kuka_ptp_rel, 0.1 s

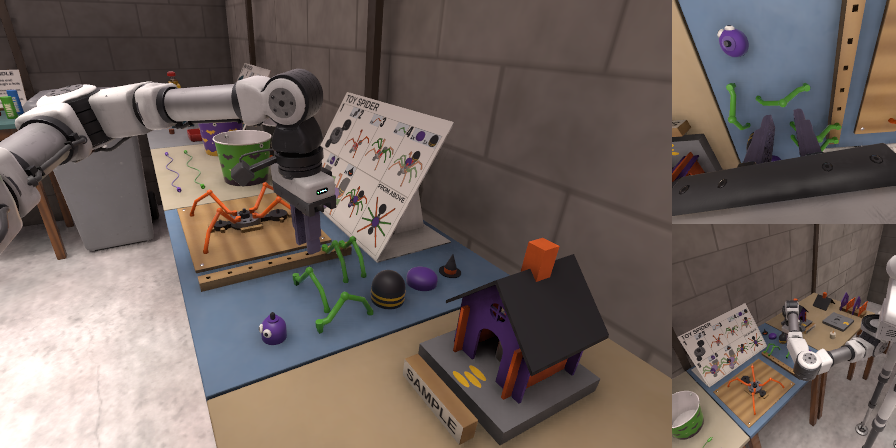R joints -60 96 79 122 82 94 126, 658 -14 111, 7 -1 -100, 16 99 0, 26. Torso joints 541. Base. Camera 315 -437 414, 62 64 -45, 72 -69 1

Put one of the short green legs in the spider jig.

PTP_REL {A1 2.91, A2 0.35, A3 0.20, A4 0.93, A5 -0.20, A6 -0.52, A7 -2.41}
